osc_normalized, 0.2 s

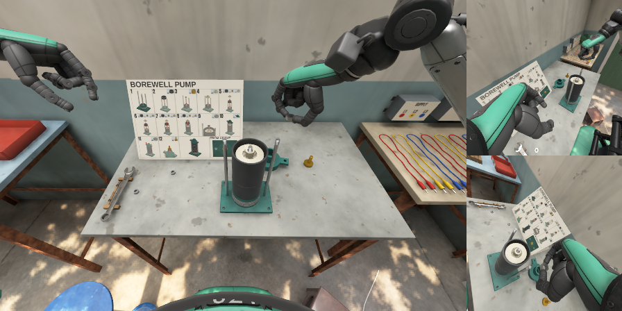R 416 -121 322, -1 2 -100, 78 62 0, 5, tips 17 32 106, 18 60 108, 7 45 63, -10 43 56, -22 42 51. L 402 287 381, -32 -45 -84, -82 58 0, 16, tips 15 -25 124, 15 -69 125, 6 -43 74, -10 -40 66, -22 -39 60. Base. Head 0 45. Camera 99 0 555, 68 0 -74, 0 -100 0

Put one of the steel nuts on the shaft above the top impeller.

[0.040, 0.221, -0.163, -0.011, -0.004, 0.016, 1.00, 0.000, 0.000, 0.000, 0.000, 0.000, 0.000, 0.000, 0.000, 0.000, 0.000, 0.000, 0.000, 0.000, 0.000, 0.000, 0.000, 0.000, 0.000, 0.000, 0.000, 0.000, 0.65, 0.000, 0.000, 0.000, 0.000, 0.000, 0.000, 0.000, 0.000, 0.000, 0.000, 0.000, 0.000, 0.000, 0.000, 0.000, 0.000, 0.000, 0.000, 0.000, 0.000]
